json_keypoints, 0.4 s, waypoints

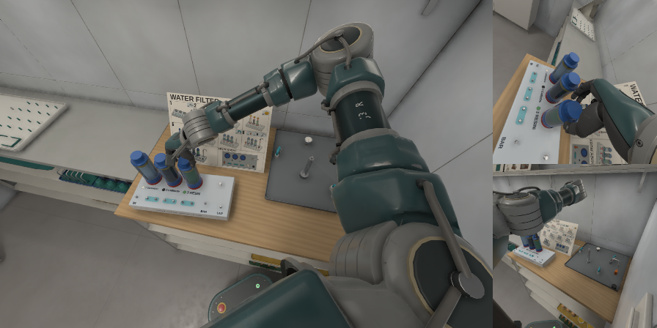R 544 -19 207, 1 -1 -100, 82 57 0, 50, tips 15 14 124, 24 79 125, 6 79 125, -10 40 66, -22 39 59. Base. Head -27 56. Camera 118 -37 738, 50 -25 -83, -45 -89 0
{"arm": {"points": [542.9, -17.9, 327.4, 514.6, -38.9, 207.5, 572.4, 1.2, 207.4], "thumb": [14.9, 14.1, 124.4], "index": [23.7, 79.5, 125.3], "middle": [6.1, 79.4, 125.4], "ring": [-10.2, 40.5, 66.0], "little": [-21.7, 39.2, 59.4]}, "base": [0.0, 0.0, 0.000], "head": [-0.469, 0.973]}

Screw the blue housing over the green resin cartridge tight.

{"arm": {"points": [544.5, -17.4, 328.8, 521.7, -43.4, 208.6, 569.2, 8.3, 208.9], "thumb": [15.0, 14.1, 124.4], "index": [23.6, 79.3, 125.2], "middle": [6.1, 79.7, 125.3], "ring": [-10.2, 40.5, 66.1], "little": [-21.4, 39.2, 59.1]}, "head": [-0.468, 0.972]}
